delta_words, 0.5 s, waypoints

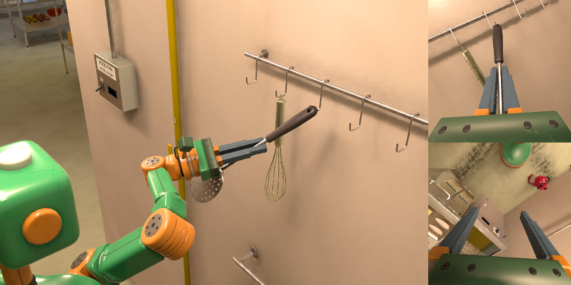R -43 599 281, 0 100 0, 15 0 99, 80. L 89 482 863, 97 -17 16, 22 40 -89, 8. Camera 1954, -1 48 88, 100 2 0

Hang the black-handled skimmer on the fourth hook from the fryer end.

R right 0 L right 58 down 41 near 5 tipaway 1 ccw 9 tipright 30 close 8
